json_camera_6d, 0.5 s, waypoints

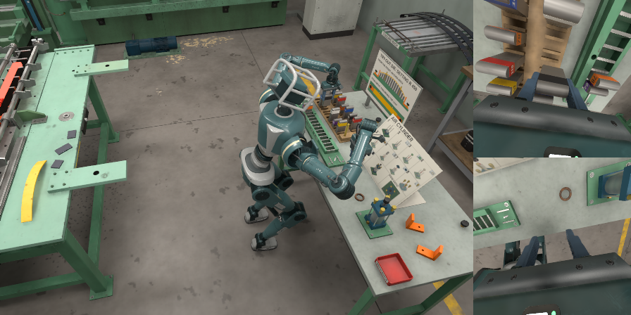R 571 7 1541, 0 69 73, 22 71 -67, 54. L 590 -387 2075, 1 68 73, -98 17 -14, 50. Base. Camera 2229, -1 -68 -73
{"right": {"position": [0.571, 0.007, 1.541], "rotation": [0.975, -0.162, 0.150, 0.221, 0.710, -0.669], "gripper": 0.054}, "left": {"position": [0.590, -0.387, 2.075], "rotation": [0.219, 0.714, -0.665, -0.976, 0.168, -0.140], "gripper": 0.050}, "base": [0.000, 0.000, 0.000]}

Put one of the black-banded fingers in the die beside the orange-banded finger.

{"right": {"position": [0.571, 0.007, 1.540], "rotation": [0.975, -0.163, 0.149, 0.221, 0.710, -0.669], "gripper": 0.054}, "left": {"position": [0.488, -0.384, 1.992], "rotation": [0.218, 0.714, -0.665, -0.976, 0.169, -0.139], "gripper": 0.040}, "base": [0.000, 0.000, 0.000]}
